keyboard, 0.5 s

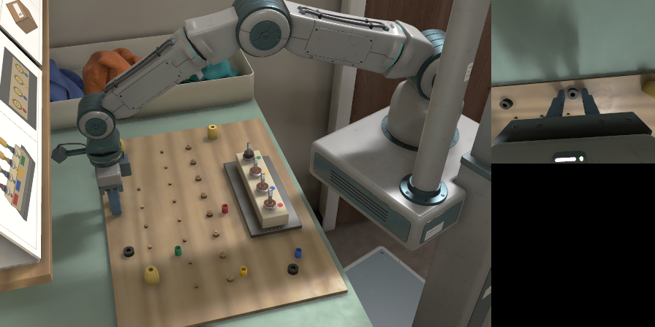R -278 844 907, 2 100 0, -26 0 97, 32. Base. Camera 867, 0 63 78, 100 0 0

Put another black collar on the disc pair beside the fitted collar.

> d1 r14 x19
